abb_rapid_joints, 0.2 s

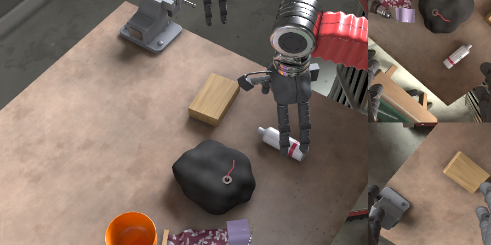R joints 107 10 -88 75 101 -97 -24, 544 9 255, 0 0 -100, 0 100 0, 126, tips 18 -74 147, 18 74 147, -18 74 147, -18 -74 147. L joints 145 64 -126 94 -69 99 -65, 473 438 314, 0 0 -100, 0 -100 0, 126, tips 18 74 147, 18 -74 147, -18 -74 147, -18 74 147. Torso joints 398. Camera 679 976 1095, -1 -58 -81, -99 14 -8
T_ROB_R: MoveAbsJ [107.3,10.2,-87.7,75.4,101.0,-97.5,-23.8], vmax, fine, tool0;
T_ROB_R: g_MoveTo 126.1;
T_ROB_R: Set_thumb [18.4,-73.8,146.7];
T_ROB_R: Set_index [18.4,73.6,146.7];
T_ROB_R: Set_middle [-18.4,73.6,146.7];
T_ROB_R: Set_ring [-18.4,-73.6,146.7];
T_ROB_L: MoveAbsJ [144.6,63.7,-126.2,94.0,-69.2,98.7,-64.9], vmax, fine, tool0;
T_ROB_L: g_MoveTo 126.1;
T_ROB_L: Set_thumb [18.4,74.0,146.6];
T_ROB_L: Set_index [18.4,-74.1,146.5];
T_ROB_L: Set_middle [-18.4,-74.1,146.5];
T_ROB_L: Set_ring [-18.4,74.1,146.5];
Set_torso [398.1];

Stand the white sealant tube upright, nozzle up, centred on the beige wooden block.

T_ROB_R: MoveAbsJ [107.3,10.1,-87.7,75.3,101.1,-97.6,-23.8], vmax, fine, tool0;
T_ROB_L: MoveAbsJ [144.6,63.7,-126.3,94.0,-69.2,98.6,-64.9], vmax, fine, tool0;
